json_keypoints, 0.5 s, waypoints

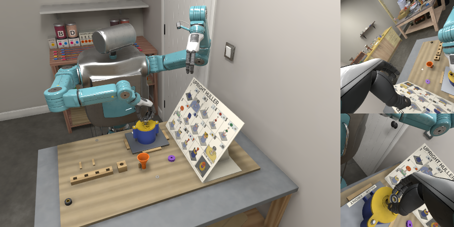R 421 76 161, 0 0 -100, -17 98 0, 25, tips 15 25 124, 24 65 125, 6 65 125. L 520 262 449, 0 1 -100, -86 50 0, 68, tips 15 -5 124, 23 -88 126, 7 -88 125. Base. Camera 1429 -210 881, -77 32 -55, 38 93 1
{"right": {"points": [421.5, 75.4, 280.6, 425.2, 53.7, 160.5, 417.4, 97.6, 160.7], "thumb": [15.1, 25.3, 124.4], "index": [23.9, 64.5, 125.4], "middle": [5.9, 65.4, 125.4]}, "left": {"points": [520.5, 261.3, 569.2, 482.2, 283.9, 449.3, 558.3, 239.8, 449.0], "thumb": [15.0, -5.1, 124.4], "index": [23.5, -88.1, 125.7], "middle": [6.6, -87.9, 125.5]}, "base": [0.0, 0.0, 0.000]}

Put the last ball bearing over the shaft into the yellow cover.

{"right": {"points": [420.7, 75.5, 270.0, 423.1, 61.2, 150.0, 417.9, 90.5, 150.1], "thumb": [15.4, 36.0, 122.2], "index": [23.2, 59.8, 124.3], "middle": [6.6, 59.8, 124.0]}, "left": {"points": [520.5, 261.2, 569.2, 482.2, 284.0, 449.4, 558.4, 239.7, 449.0], "thumb": [15.0, -5.3, 124.4], "index": [23.4, -87.9, 125.7], "middle": [6.6, -87.2, 125.5]}, "base": [0.0, -0.2, 0.000]}
